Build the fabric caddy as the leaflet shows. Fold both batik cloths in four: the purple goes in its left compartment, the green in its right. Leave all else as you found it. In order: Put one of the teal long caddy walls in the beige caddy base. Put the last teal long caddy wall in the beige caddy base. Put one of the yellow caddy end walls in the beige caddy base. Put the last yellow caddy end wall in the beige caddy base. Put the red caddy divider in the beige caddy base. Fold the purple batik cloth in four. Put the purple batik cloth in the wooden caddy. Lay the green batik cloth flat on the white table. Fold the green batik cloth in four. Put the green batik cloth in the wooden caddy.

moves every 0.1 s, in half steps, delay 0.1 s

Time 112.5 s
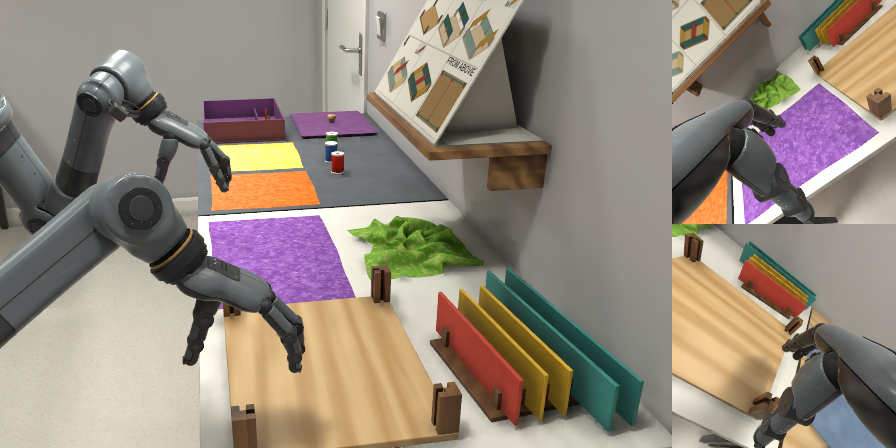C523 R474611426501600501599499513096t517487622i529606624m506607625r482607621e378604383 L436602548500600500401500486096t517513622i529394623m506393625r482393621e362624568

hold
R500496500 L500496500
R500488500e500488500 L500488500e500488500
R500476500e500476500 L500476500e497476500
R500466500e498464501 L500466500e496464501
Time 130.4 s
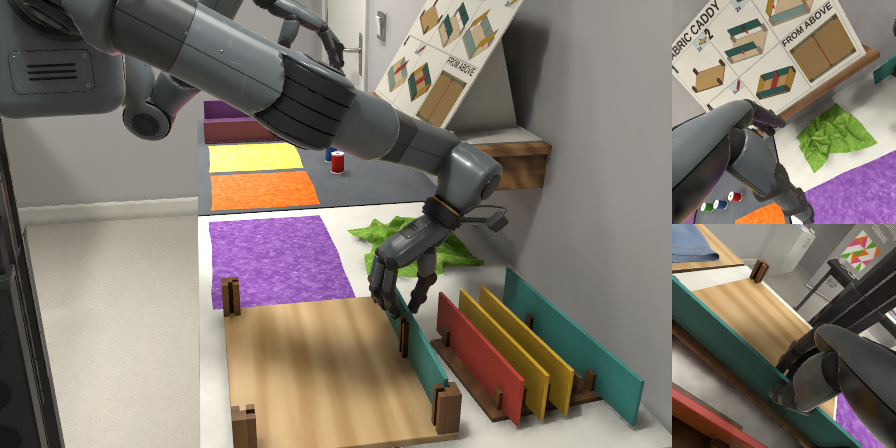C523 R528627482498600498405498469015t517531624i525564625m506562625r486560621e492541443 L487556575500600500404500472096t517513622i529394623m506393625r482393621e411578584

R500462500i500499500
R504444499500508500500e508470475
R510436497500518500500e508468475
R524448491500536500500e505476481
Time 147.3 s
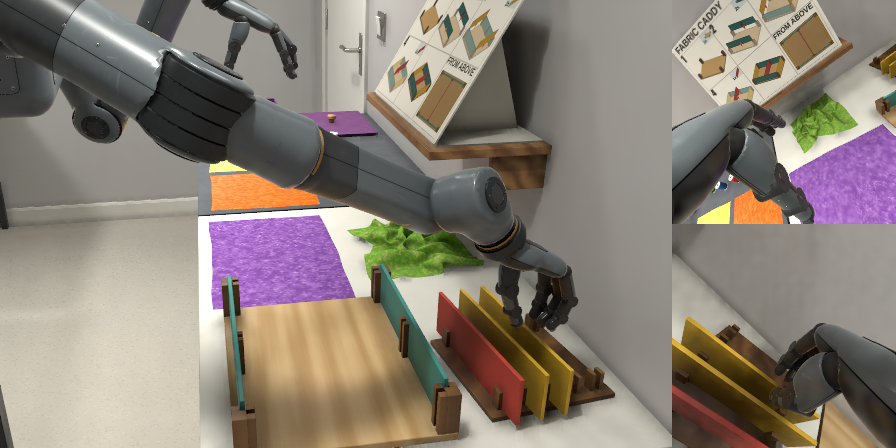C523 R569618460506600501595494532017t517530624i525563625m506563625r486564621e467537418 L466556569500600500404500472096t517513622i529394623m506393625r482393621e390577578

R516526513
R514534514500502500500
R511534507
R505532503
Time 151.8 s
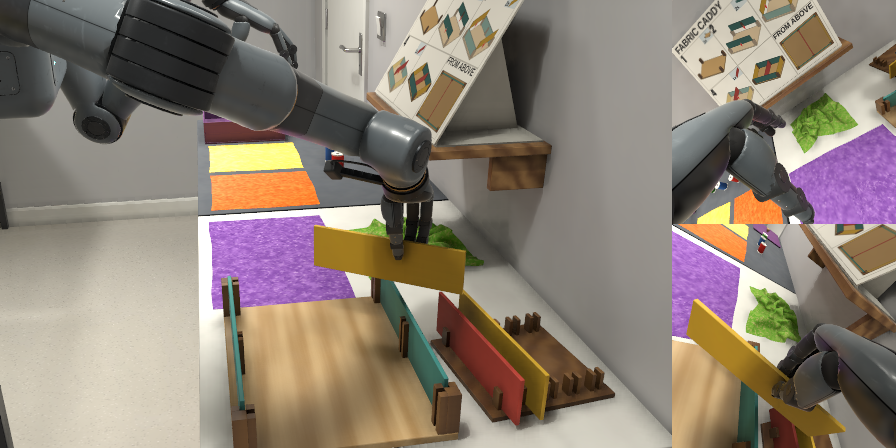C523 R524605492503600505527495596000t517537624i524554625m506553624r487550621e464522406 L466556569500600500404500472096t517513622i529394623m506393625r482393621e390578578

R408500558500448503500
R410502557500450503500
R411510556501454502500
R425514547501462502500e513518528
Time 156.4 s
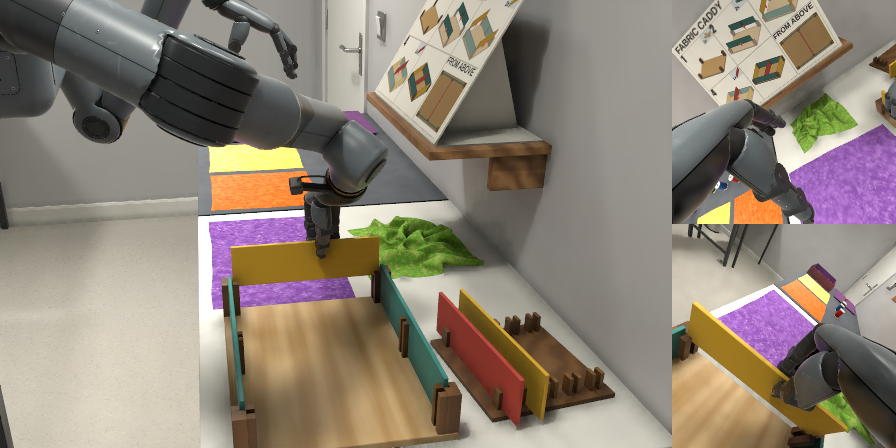C523 R496616512496600505472494596000t516537624i524554625m506553624r487550620e468533417 L466556569500600500404500472096t517513622i529394623m506393625r482393621e390577578

R497548500
R498546501
R500536500m500496498r500496498
R500524500
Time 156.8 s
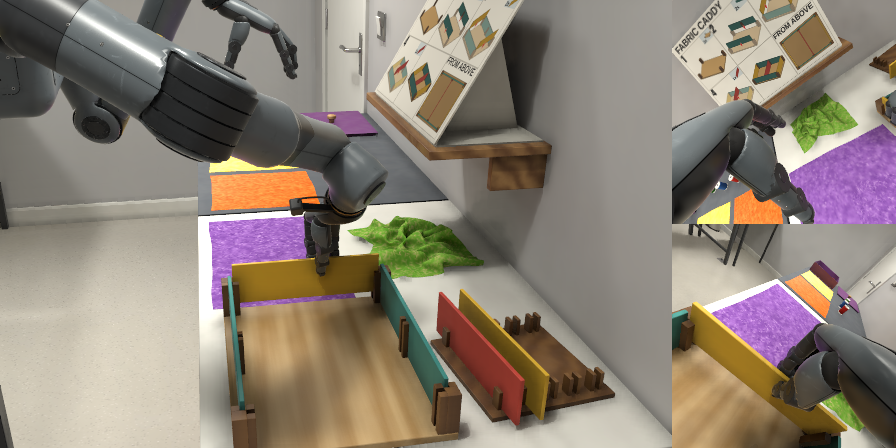C523 R496625512495600505471494596000t516537624i524554625m506553624r487550620e467538420 L466556569500600500404500472096t517513622i529394623m506393625r482393621e390577578

R500512500
hold
hold
hold
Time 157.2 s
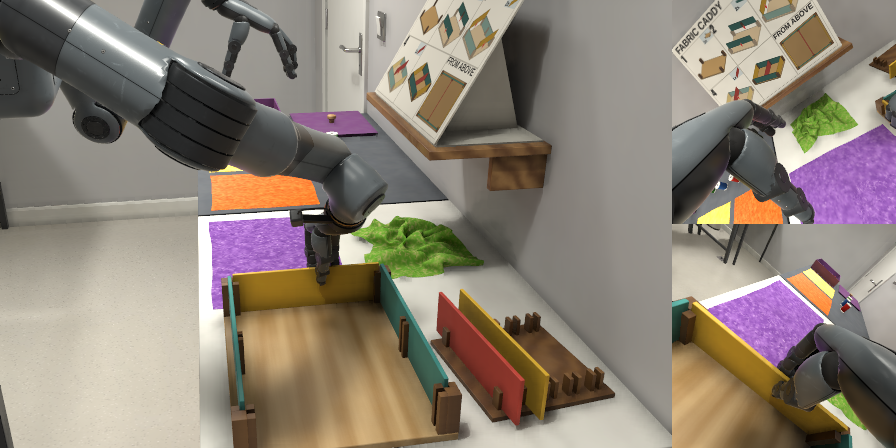C523 R496628512496600505472494596000t516537624i524554625m506553624r487551620e467540421 L466556569500600500404500472096t517513622i529394623m506393625r482393621e390577578

R500500500t501516494i499489495m500498499r500498499
Rt499500500i500499500m500499500r500499500
Rt500499500i500501500m500501500r500501500
Rt500499500i500502500m500502500r500502500
R500500500t500499500i500502500m500503500r500503500
Rt500498500i500503500m500503500r500503500
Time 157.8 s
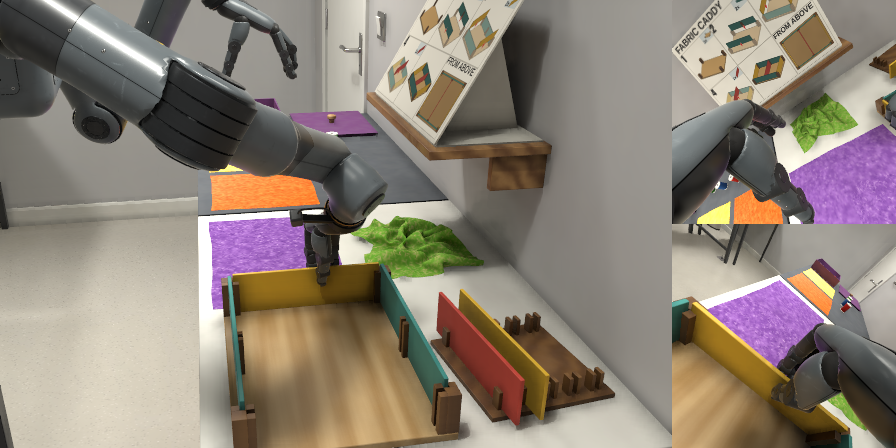C523 R496628512496600505471494596005t516534624i524556626m506554624r487552620e467540421 L466556569500600500404500472096t517513622i529394623m506393625r482393621e390577578

Rt500493499i501509499m500508500r499508500
Rt501494499i501507499r499508500
R500498500t501498499r499508501
R500484500t500501500i500501500e506484495
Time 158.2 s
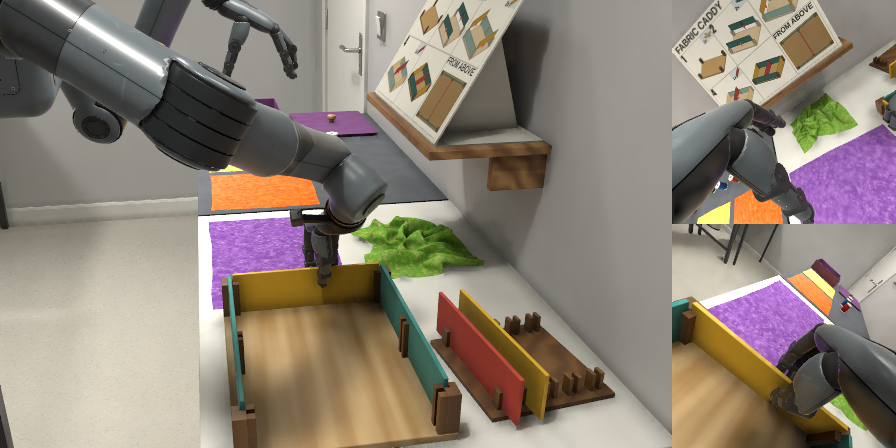C523 R496628512496600505471494596017t517529623i525563625m506562624r486560620e467540421 L466556569500600500404500472096t517513622i529394623m506393625r482393621e390577578

R500462500m500501500
R508444494500506500500r500501500
R520434484500514500500
R545446464500530500500
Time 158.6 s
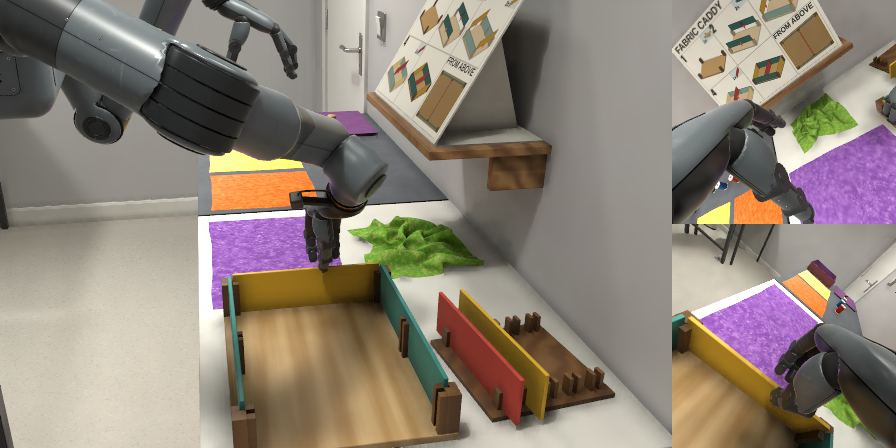C523 R497619511496600505474494597017t517530623i525564625m506563624r486563621e468535418 L466556569500600500404500472096t517513622i529394623m506393625r482393621e390578578

R573472444500550500500
R593490430499560498500e487468462
R596496425499564498500
R598498427499564498500
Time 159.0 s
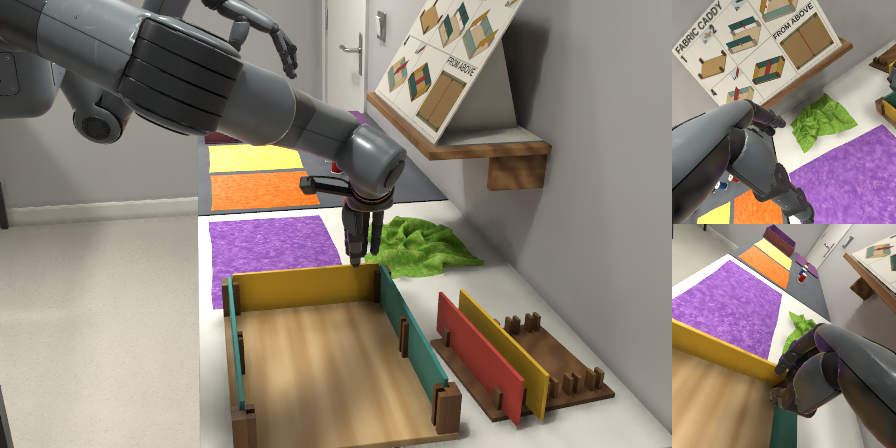C523 R513613499498600506511495599017t517530623i525564625m506563624r486564621e465528410 L466556569500600500404500472096t517513622i529394623m506393625r482393621e390578578

R596500428500564497500
R596504428500564497500
R594508429499564498500
R596510428497564497500
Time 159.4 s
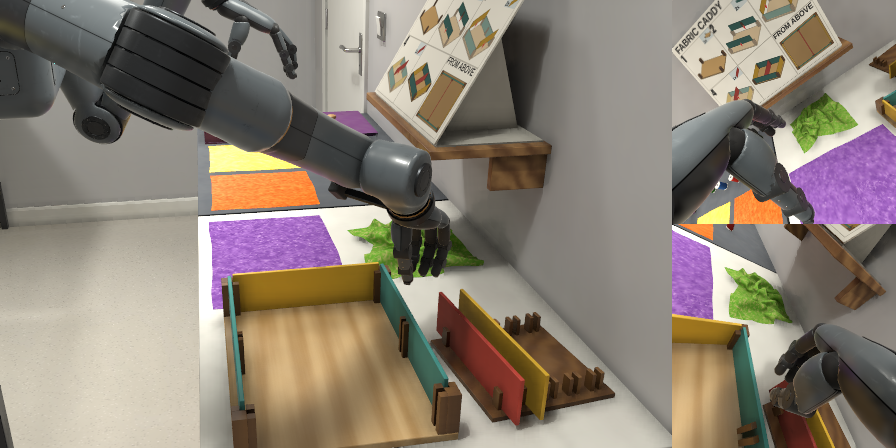C523 R534613483502600506555494583017t516530623i525564625m506563624r486564621e463525405 L466556569500600500404500472096t517513622i529394623m506393625r482393621e390578578

R599512428497564497500
R591516432497562497500
R587516435499558496500
R571514448497548497500
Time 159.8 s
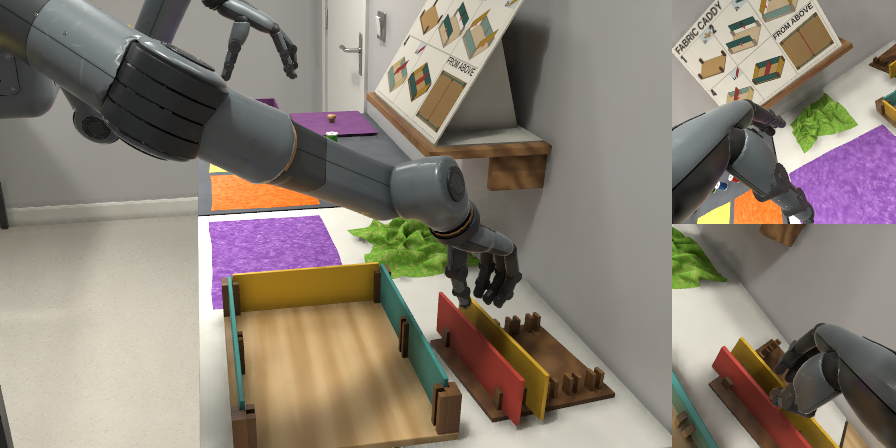C523 R554615468504600504586494550017t516530623i525564625m506563624r486564621e462533407 L466556569500600500404500472096t517513622i529394623m506393625r482393621e390578578

R551510461497534497500
R529506479497520497500
R511504491499508498500
hold
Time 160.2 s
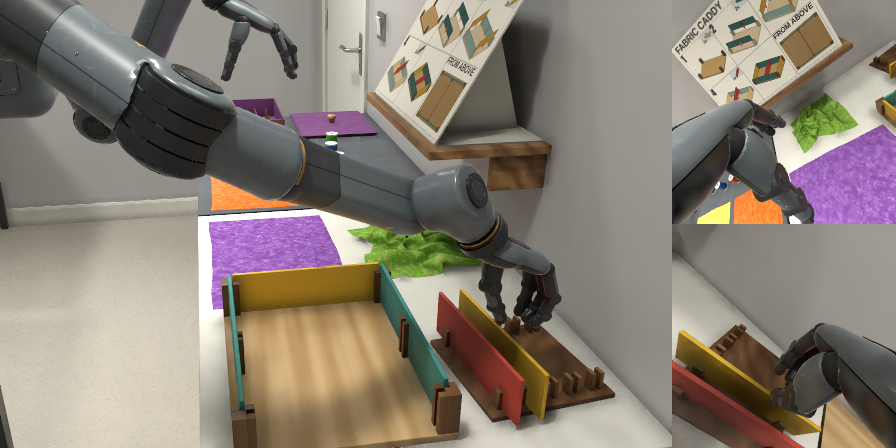C523 R563617461506600502595494530017t516530623i525564625m506563624r486564621e462539412 L466556569500600500404500472096t517513622i529394623m506393625r482393621e390578578

hold
R498502501
R495514497
R492528491500498500500
R494534492
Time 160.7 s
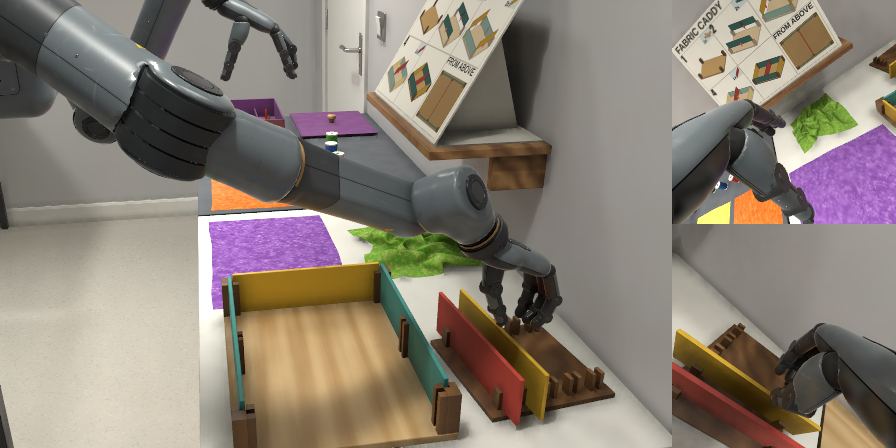C523 R563618460506600502595493530017t516530623i525564625m506563624r486564621e462540412 L466556569500600500404500472096t517513622i529394623m506393625r482393621e390578578

R496534495500498500500
R499530498
R499526498
R500516500
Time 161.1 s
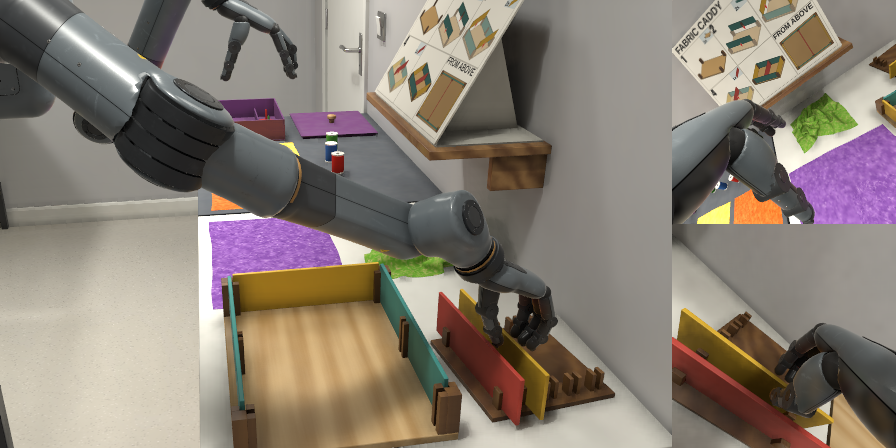C523 R562625459506600502595494532017t516530623i525564625m506563624r486564621e462543415 L466556569500600500404500472096t517513622i529394623m506393625r482393621e390578578

hold
hold
hold
Rt500504500i500495500m500495500r500495500
hold
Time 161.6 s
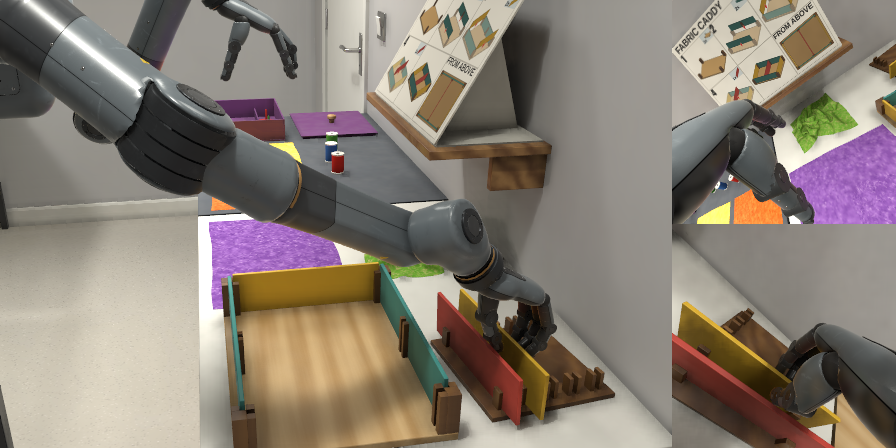C523 R562627459506600502595493531016t516531623i525563625m506563624r486563621e462544416 L466556569500600500404500472096t517513622i529394623m506393625r482393621e390578578

Ri499495500m500495500r500495500
Rt500504500i499494500m500495500r500494500
Rm500495500r500495500
Rt500503500i499494500m500495500r501494500
